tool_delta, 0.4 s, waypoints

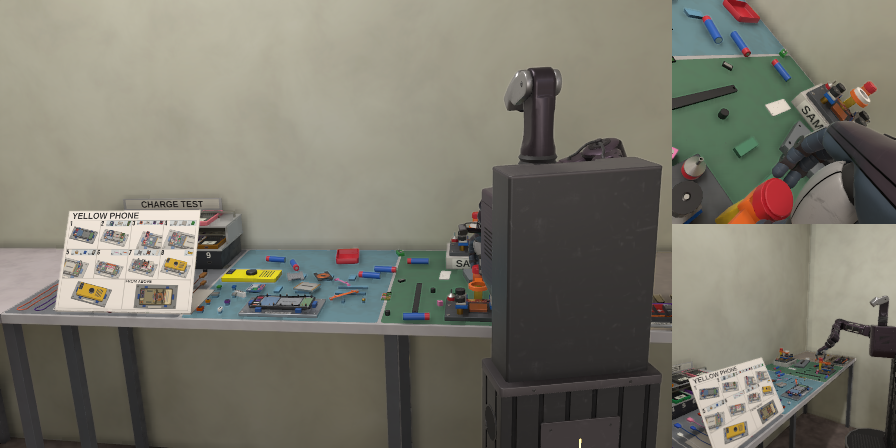R 327 568 1620, 0 100 1, -9 -1 100, 35, tips 12 16 104, 20 63 105, 5 63 106, -8 34 55, -18 33 50. Base. Camera 669, -1 26 97, 100 5 0

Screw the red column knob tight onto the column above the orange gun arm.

R500500500501500479499t500500500i500500500m500500500r500500500l500501500 B500500500
